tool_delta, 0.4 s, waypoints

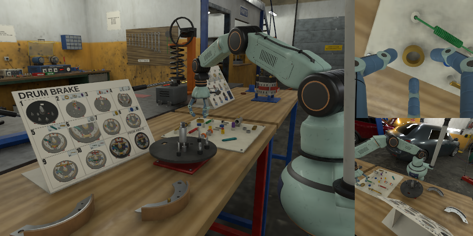R 120 313 1282, 0 100 0, -52 1 -85, 55, tips 0 -36 146, 31 18 146, -31 18 146. Base. Camera 355, 0 25 97, 100 1 0

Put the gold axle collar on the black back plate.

R497501518500500517501t500500500i500500500m500500500 B500500500
